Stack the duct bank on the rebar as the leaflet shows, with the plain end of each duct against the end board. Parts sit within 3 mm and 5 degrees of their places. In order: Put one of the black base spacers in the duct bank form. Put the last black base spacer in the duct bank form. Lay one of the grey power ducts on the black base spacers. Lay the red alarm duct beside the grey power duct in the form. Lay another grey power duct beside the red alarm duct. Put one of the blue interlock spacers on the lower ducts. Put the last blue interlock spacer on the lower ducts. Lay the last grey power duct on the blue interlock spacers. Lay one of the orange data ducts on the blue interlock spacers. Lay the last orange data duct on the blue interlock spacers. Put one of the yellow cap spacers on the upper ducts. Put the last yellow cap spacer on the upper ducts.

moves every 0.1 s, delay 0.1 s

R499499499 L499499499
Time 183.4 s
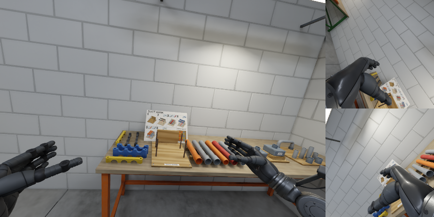C511 R572554347408485537539480590096t515488623i521606624m504606625r487607622l472604602e615620250 L444549308540489591591499459096t515512623i521394624m504394625r487393622l472396602e404614228 E463503

hold
Li501500500r500511501l500502501
L499500500i502500500m501500500r500542494l502524507
Lm502500500r502564467l506554496
Lr503552448l507562468
Li501500500r502524454l504539454
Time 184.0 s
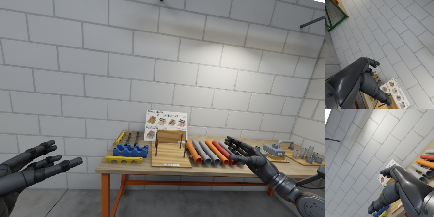C511 R572554347408485537539480590096t515488623i521606624m504606625r487607622l472604602e615620250 L444549308540489591591499459096t515512623i523395624m505394625r488435615l474421609e404614228 E463503

Lr501504475l502512462
hold
Lr500500498
Lr500500498l500500498
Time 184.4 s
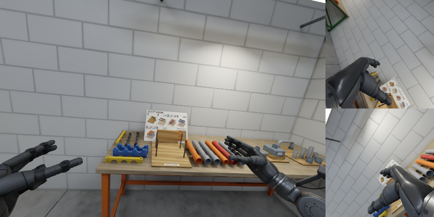C511 R572554347408485537539480590096t515488623i521606624m504606625r487607622l472604602e615620250 L444549308540489591591499459096t515512623i524395624m506394625r490460568l479461562e405614228 E463503

Ri501500500r500489501l500498501
Ri502500500m501500500r500458494l502476507
Rm502500500r502436467l506446496
Rm502500500r503448447l507438468
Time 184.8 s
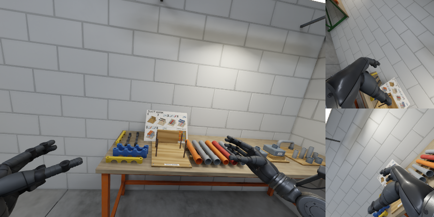C511 R572554347408485537539480590096t515488623i522605624m504606625r487579621l473590608e615620250 L444549308540489591591499459096t515512623i524395624m506394625r490460566l478461560e405614228 E463503

Ri501500500r502475456l504461454
Rl502488462
hold
Ri500498501r500501495l501500494 Li500502501
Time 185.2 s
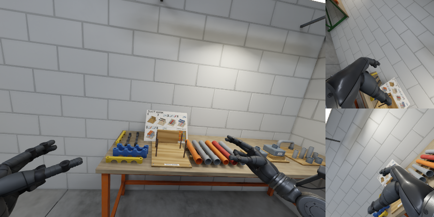C511 R572554347408485537539480590096t515488623i524605624m506606625r490539571l479539562e615620250 L444549308540489591591499459096t515512623i524395624m506394625r490460566l478461560e405614228 E463503

Rt500506501i500491501m500494500 L494501497499499500500t500494501i500509501m500506500
Rt500511501i500486501m500488500 L486505493498498500500t500489501i500514501m500512500
Rt500512501i500488500m500488500 L477508488494495499500t500488501i500512500m500512500
Rt500513500i500490499m500488500 L471510484488492498500t500487500i500510499m500512500e486490490
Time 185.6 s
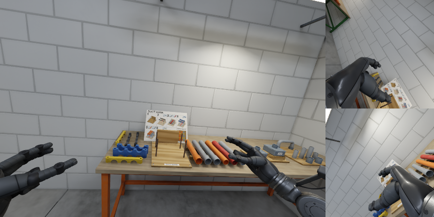C512 R572554347408485537539480590085t515496624i524594626m506598625r490540567l479539560e615620250 L441551307539491592592498461085t515504624i524406626m506402625r490460566l478461560e403615226 E463503

Rt500513500i500489500m500488500 L467511482483488498500t500487500i500511500m500512500e484480497
Rt500513500i500489500m500488500 L465512482479485497500t500487500i500512500m500512500e485476502
Rt500506500i500494500m500490500 L465512482478484497500t500487500i500513500m500512500e488475506
Rt500504500i500496500m500495500 L465512482478484497500t500489500i500512500m500512500e489474506
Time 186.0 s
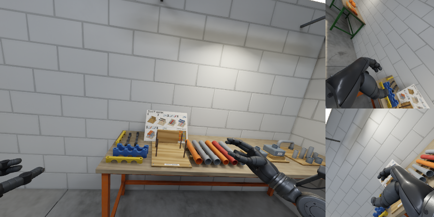C511 R572554347408485537539480590055t515512624i523580625m506582625r490540567l479539560e615620250 L426557299520516597597486482052t515487624i524422625m506418625r490460566l478461560e397607224 E463503

Rt500499500i500499500m501500500 L466512483477485498500t500490500i500505500m500512500e476457493
Rt500507500i500496500m500497500r500500498l500500499 L466512484477485498500t500492500i500505500m500505500e461428472
Rt500502500i500499500m500498500r500500499l500501500 L464511483478484498500t500498500i500503500m500505500e460413458
Rt500505500i500498500m500497500 L462513481478483497500t500497500e473420459
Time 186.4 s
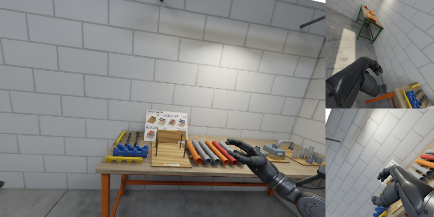C512 R572554347408485537539480590050t515514624i523578625m506580625r490540566l479539559e615620250 L414563293503541591598481505034t515477624i524429625m506428625r490460566l478461560e388591220 E463503

Rt500499500i500501500m500500499l500500501 L463512482477483497500t500498499m500503499l501500499e486432468
Rm500501500 L464512484477484497500t501490498i500505499m500505498r500499498l501500498e495443476
Rm500501500 L465512485477485497500t500498500i500501500m500501500r500499500l501500500e501448481
Ri500501500 L465513485478485496500t500495499i500503499m500503499r500500499l500500499e504456486
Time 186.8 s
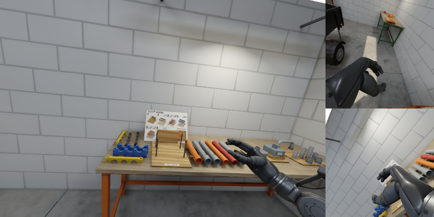C511 R572554347408485537539480590049t515515624i523578625m506579625r490540566l478539560e615620250 L399569286486566574593483533024t516472623i524433625m506433624r490460565l479461559e381563206 E463503

L464513484478484497500t499504501i500498500m501498501r500500501l500500501e506460491
R499499500 L463514485477484497500e510463498
L464513486479485498500e509470500
L465513486482487498500i500499501e507479500
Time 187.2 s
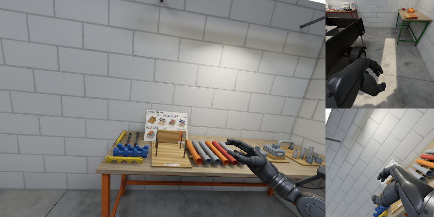C511 R572554348408485537539480590049t515515624i523579625m506579625r490540566l478539560e615620251 L384576279477586546583492556027t515474624i524432625m507432625r490460566l479461560e383547202 E463503

L471512487488491498500e504489499
L478508490494496499500e502491493
L486506493e501494493
L494502496
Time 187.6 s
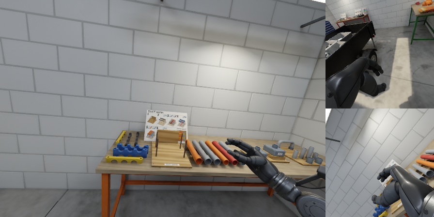C511 R572554348408485537539480590049t515515624i523579625m506579625r490540566l478539560e615620251 L373580273475592530576499565029t515475624i524431626m507432625r490460566l479461560e386540200 E463503

hold
hold
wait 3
R499498499
hold
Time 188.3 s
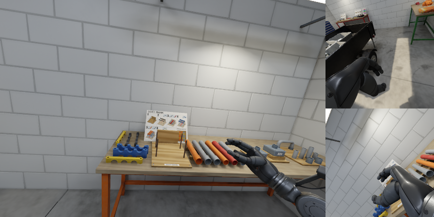C511 R572554348408485537539480590049t515515624i523579625m506579625r490540566l478539560e615620251 L373580273475592530576500565029t515475624i524431626m507432625r490460566l479461560e386540200 E463503

R499498499 L499500500
hold
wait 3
R497499500499499500500
R494500500499498500500e500500504
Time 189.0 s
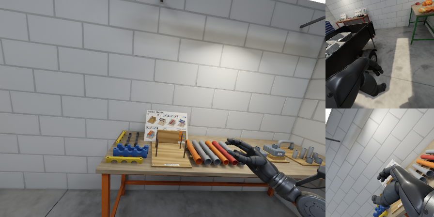C511 R572554347408485537539480590049t515515624i523579625m506579625r490540566l478539560e616620251 L373580273475592530576500565029t515475624i524431626m507432625r490460566l479461560e386540200 E463503

R491500501498497499500e499503509
R487501502498496498500e498504513
R484501503497495498500e498503516
R481501503496494498500e497503518
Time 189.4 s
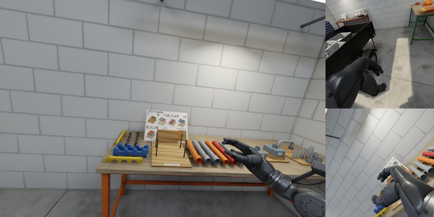C512 R568554348406487533535482592049t515515624i523579625m506579625r490540566l478539560e615620253 L373580273475592530576500565029t515475624i524431626m507432625r490460566l479461560e386540200 E463503

R479501503495493497500e497502521
R476501503495492496500e497502524
R475502504494492496500e496502527
R475503505493492496500e494502529
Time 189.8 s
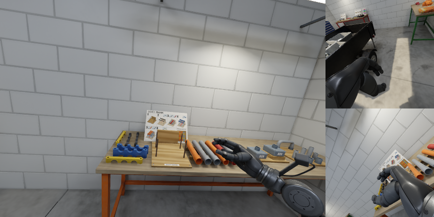C511 R558556349403494523523488597049t515515624i523579625m506579625r490540566l478539560e614622265 L373580273475592530576500565029t515475624i524431626m507432625r490460566l479461560e386540200 E463503

R475503506493493496500e493501530
R474504507492493496500e491500532
R474505508492493496500e490500533
R474506510491493496500e488499533
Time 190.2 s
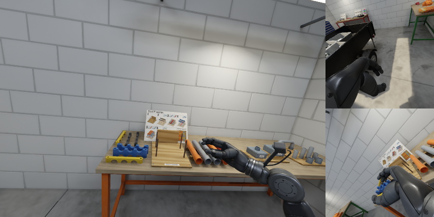C511 R549558351401500514514497599049t515515624i523579625m506579625r490540566l478539560e611622273 L373580273475592530576500565029t515475624i524431626m507432625r490460566l479461560e386540200 E463503

R472507512491493497500e487499533
R471507514491493497500e485498532
R469510515490493497500e483498532
R466509515490492497500e482497532
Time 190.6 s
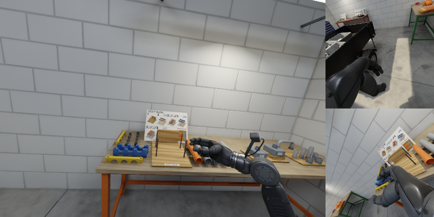C512 R538561356400506504504509600049t515515624i523579625m506579625r490540566l478539560e606622286 L373580273475592530576500565029t515475624i524431626m507432625r490460566l479461560e386540199 E463503

R464511515490492497500e481496531
R462510514491492497500e480495530
R461510513491493496500e480494529
R459510512491493495500e479492529
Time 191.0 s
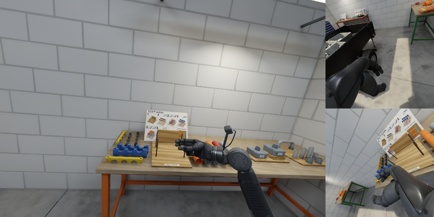C512 R521567362401510490493524597049t515515624i523579625m506579625r490540566l478539560e596619302 L373580273475592530576500565029t515475624i524431626m507432625r490460566l479461560e386540199 E463503

R458510510492493494500e479489528
R457510509492493493500e479487527
R457510508493493492500e479485527
R458511506494494490500e479483526
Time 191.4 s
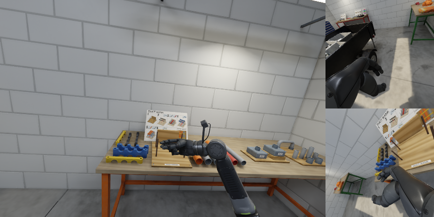C512 R505572366404518478486536592049t515515624i523579625m506579625r490540566l478539560e587615313 L373580273475592530576500565029t515475624i524431626m507432625r490460566l479461560e386540199 E463503

R460511506495495488500e480480525
R462510505495496487500e481477524
R466510505496498486500e482475522
R470511506497499485500e483474521
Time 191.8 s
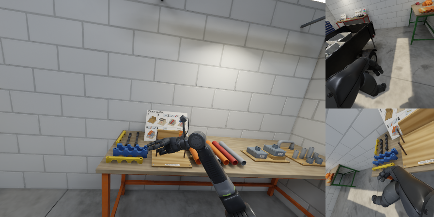C512 R491577368409530471486543589049t515515624i523579625m506579625r490540566l478539560e581608320 L373580273475592530576500565029t515475624i524431626m507432625r490460566l479461560e386540199 E463503

R474511508498500484500e484472519
R479511509499501484500e486470518
R485509511500503483500e488469515
R491508513501505483500e489469513
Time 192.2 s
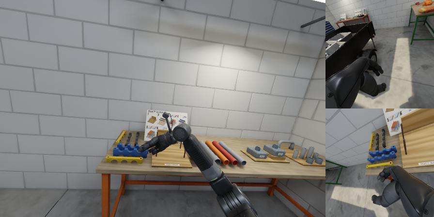C512 R482582371418548471497547588049t515515624i523579625m506579625r490540566l478539560e575597328 L373580273475592530576500565029t515475624i524431626m507432625r490460566l479461560e386540199 E463503

R497506516502506483500e490468511
R502505518502507483500e492468509
R508503520503509483500e493467508
R514500521503511483500e494468506
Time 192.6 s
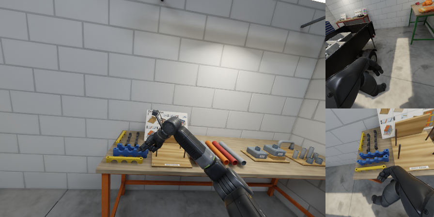C512 R482586380431569480518543588049t515515624i523579625m506579625r490540566l478539560e571581333 L373580273475592530576500565029t515475624i524431626m507432625r490460566l479461560e386540199 E463503

R519498523504511484500e496468504
R523495522504512485500e498469502
R526494521504512485500e498471501
R527494518503512486500e498473500
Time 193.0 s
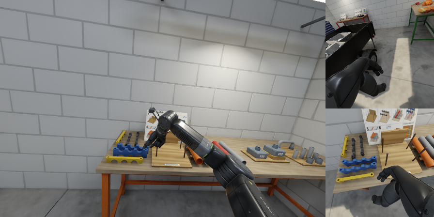C512 R489586389443582493538534586049t515515624i523579625m506579625r490540566l478539560e570572334 L373580273475592530576500565029t515475624i524431626m507432625r490460566l479461560e386540199 E463503

R527494516502511486500e499474498
R527494512501510486500e496475499
R527495508500510487500e497476498
R525496504498509488500e496479498
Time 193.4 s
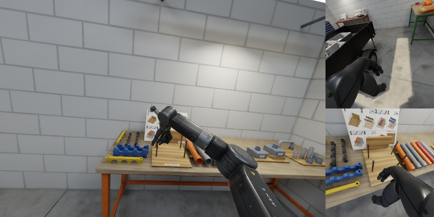C512 R501584395460591502556523580049t515515624i523579625m506579625r490540566l478539560e570561333 L373580272475592530576500565029t515475624i524431626m507432625r490460566l479461560e386540199 E463503

R523496501497508489500e497480497
R522497499496507489500e495483498
R521496498497507489500e495484498
R519495496497506490500e495484497 Le500500501
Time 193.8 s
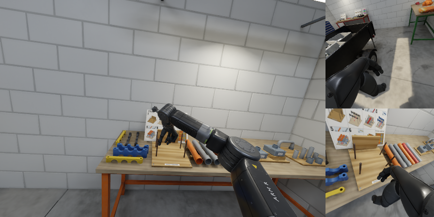C512 R511583397474597502567517572049t515515624i523579625m506579625r490540566l478539560e569553332 L373580272475592530576500565029t515475624i524431626m507432625r490460566l479461560e386540199 E463503

R518495495497506491500e496486497
R517496495496506492500e495486497
R515495496496506493500e495488497
R514493496497505494500e497490497
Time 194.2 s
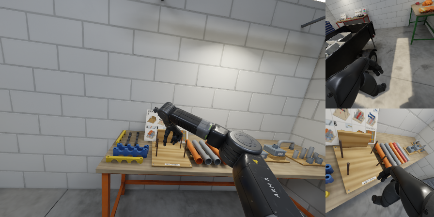C512 R519583395486599499575511565049t515515624i523579625m506579625r490540566l478539560e568547331 L373580273475592530576500565029t515475624i524431626m507432625r490460566l479461560e386540199 E463503

R513495496498504495500e498493498
R511495497499503496500e498492498
R508496497499503497500
R506496497499502498500
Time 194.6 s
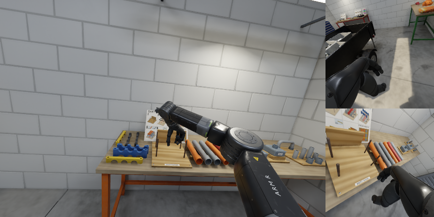C512 R523581394493600497579508561049t515515624i523579625m506579625r490540566l478539560e567544330 L373580273475592530576500565029t515475624i524431626m507432625r490460566l479461560e386540199 E463503

R504497497
R502498498500501499500
hold
hold
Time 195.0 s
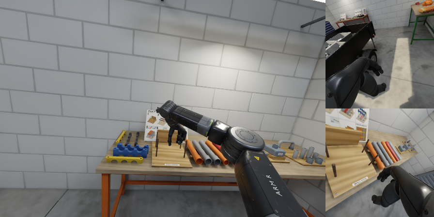C512 R525580394494600496580507559049t515515624i523579625m506579625r490540566l478539560e567543330 L373580273475592530576500565029t515475624i524431626m507432625r490460566l479461560e386540199 E463503

hold
B504497496
B511492491
B519487485
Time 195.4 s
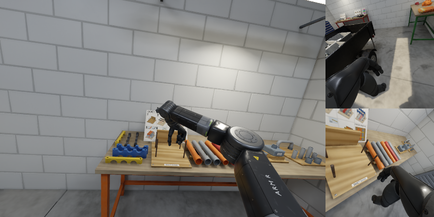C511 R525580394494600497580507559049t515515624i523579625m506579625r490540566l478539560e567543330 L373580273475592531576499565029t515475624i524431626m507432625r490460566l479461560e386540199 E463503

B526481479
B533476473
L502499502 B538472468
R502499500 B543468463
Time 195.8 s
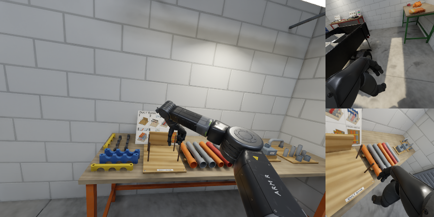C511 R525580394495600496580507559049t515515624i523579625m506579625r490540566l478539560e567543330 L373581273475592530576499565029t515475624i524431626m507432625r490460566l479461560e386540200 E463503

B547464460
B550462457
B552460455
B554459453
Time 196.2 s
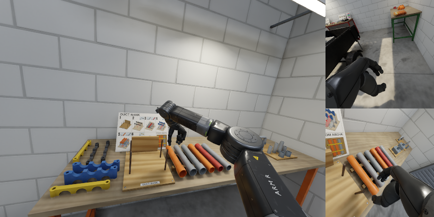C512 R525580394495600496580507559049t515515624i523579625m506579625r490540566l478539560e567543330 L373581273475592530576500565029t515475624i524431626m507432625r490460566l479461560e386540199 E463503

B556457452
B556457453
B554459454
B552461456
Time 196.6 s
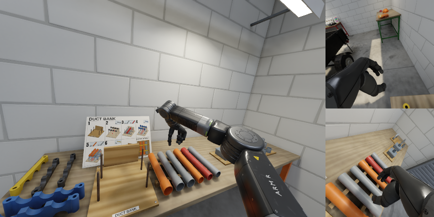C512 R525580394494600496580507559049t515515624i523579625m506579625r490540566l478539560e566543326 L373580272475592530576500565029t515475624i524431626m507432625r490460566l479461560e387540193 E463503

B548463459
B545466462
B540470466
B535475470
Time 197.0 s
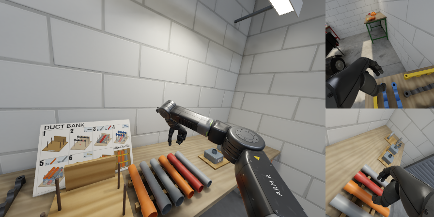C512 R525580393494600496580507559049t515515624i523579625m506579625r490540566l478539560e566543327 L373580272475592530576500565029t515475624i524431626m507432625r490460566l479461560e386540194 E463503

L499499497500500500500 B529479475
B523484481
B516488487
B508494493
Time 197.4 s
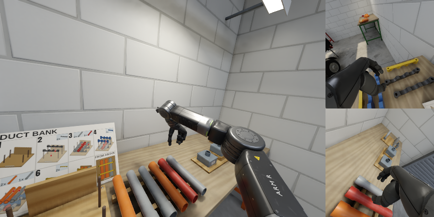C512 R525580393494600496580507559049t515515624i523579625m506579625r490540566l478539560e567543328 L373580272474592530576500565029t515475624i524431626m507432625r490460566l479461560e386540196 E463503

hold
hold
hold
hold
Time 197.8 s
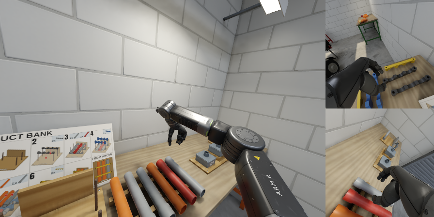C511 R525580394494600496580507559049t515515624i523579625m506579625r490540566l478539560e568543330 L373580272474592530576500565029t515475624i524431626m507432625r490460566l479461560e386540199 E463503

hold
hold
hold
hold
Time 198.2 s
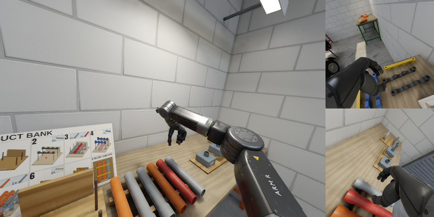C512 R525581394494600496580507559049t515515624i523579625m506579625r490540566l478539560e567543329 L373580272475592530576500565029t515475624i524431626m507432625r490460566l479461560e386540199 E463503

hold
hold
hold
E508508
E532530
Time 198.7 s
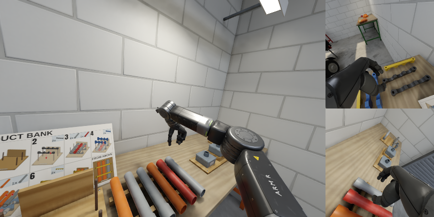C512 R525580394494600496580507559049t515515624i523579625m506579625r490540566l478539560e567543330 L373580273475592530576500565029t515475624i524431626m507432625r490460566l479461560e386540199 E463503

E565561
E595590
E611606
E609604
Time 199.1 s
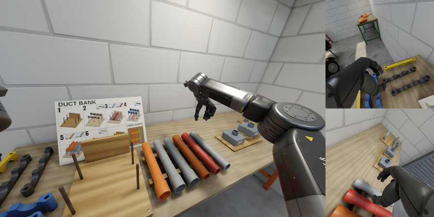C528 R569574380494600498593507535049t515515624i523579625m506579625r490540566l478539560e592536307 L390573306484592536591500541029t515475624i524431626m507432625r490460566l479461560e382533231 E479518

E588584
E554552
hold
hold
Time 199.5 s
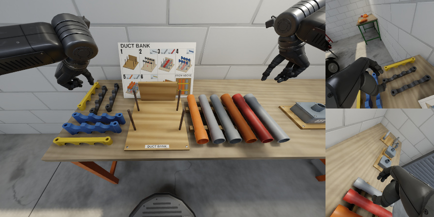C548 R619565349493600500600507500049t515515624i523579625m506579625r490540566l478539560e615528272 L424565341497592539600500507029t515475624i524431626m507432625r490460566l479461560e391525274 E500538

hold
hold
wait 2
R501507493 L497505505e501498500
R504518486 L493512513e504497502
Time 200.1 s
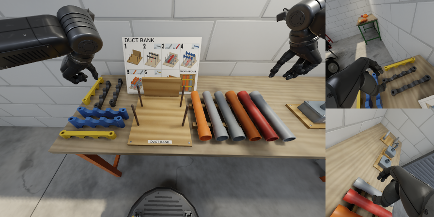C549 R621565347493600500600507499049t515515624i523579625m506579625r490540566l478539560e616527270 L426565343498592539600500505029t515475624i524431626m507432625r490460566l479461560e392525276 E501539

R507532478 L489521522e506503507
R509541472 L486527529e506511511
R510545470 L484533534e507516514
R509542471 L483534535
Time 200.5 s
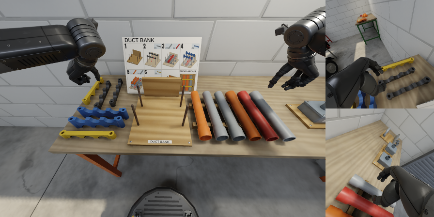C549 R623576340493600501600507499049t515515624i523579625m506579625r490540566l478539560e623533264 L423573351498592539600500505029t515475624i524431626m507432625r490460566l479461560e394526278 E501539

R506531477 L483534536
R504520484 L483533535
R501509492 L483533534
L484530531
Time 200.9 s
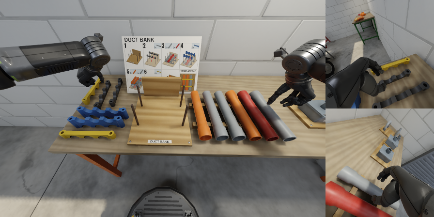C550 R626590330493600501600507499049t515515624i523579625m506579625r490540566l478539560e630540255 L415588367498592539600500505029t515475624i524431626m507432625r490460566l479461560e398535286 E501539

L488522523
R500498499 L493514514
L496505506
hold
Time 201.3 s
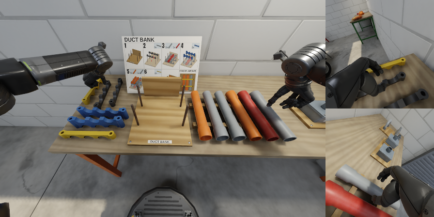C550 R626591330493600500600507499049t515515624i523579625m506579625r490540566l478539560e630540254 L411596375498592539600500505029t515475624i524431626m507432625r490460566l479461560e401539288 E501539

hold
hold
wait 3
L499498498
R499498498
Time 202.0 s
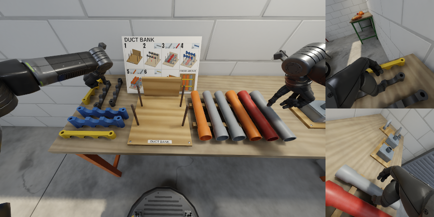C550 R627591330493600500600507499049t515515624i523579625m506579625r490540566l478539560e630540254 L411596376498592539600500505029t515475624i524431626m507432625r490460566l479461560e401540289 E501539

hold
hold
hold
L500507499
L501516500499501500500
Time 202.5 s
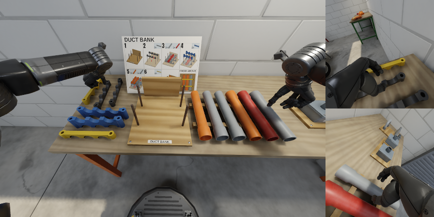C550 R626591330493600500600507499049t515515624i523579625m506579625r490540566l478539560e630540254 L411596375498592539600500505029t515475624i524431626m507432625r490460566l479461560e401540289 E501539

L501524500
L500525499
L499522499
L499516499
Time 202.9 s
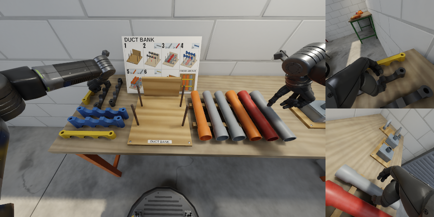C550 R626591330493600500600507499049t515515624i523579625m506579625r490540566l478539560e630540254 L411606376498592538600500504029t515475624i524431626m507432625r490460566l479461560e402544290 E501539

L499509499
R500499499
hold
hold
hold
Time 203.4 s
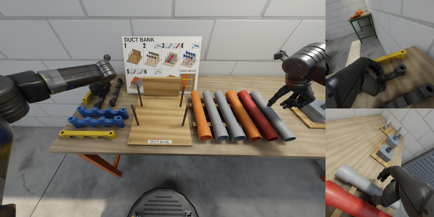C550 R627591330493600500600507499049t515515624i523579625m506579625r490540566l478539560e630540254 L411609376498592538600500504029t515475624i524431626m507432625r490460566l479461560e402546290 E501539

Lt501488500i498506500m497507500
hold
Lt501489500i498506500m498507500
Lt501493500i499506500
Lt501489498m500505499
